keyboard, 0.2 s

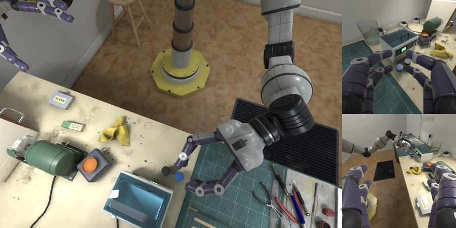R -434 406 452, 83 33 -44, -49 8 -87, 202, tips 29 -117 235, 29 116 235, -29 116 235, -29 -116 235. L 53 565 29, -80 42 -42, -47 0 88, 43, tips 29 34 235, 29 -34 234, -29 -34 234, -29 34 234. Camera 682, -1 92 38, 100 1 0

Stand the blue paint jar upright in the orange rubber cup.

L> a10 f16 s3
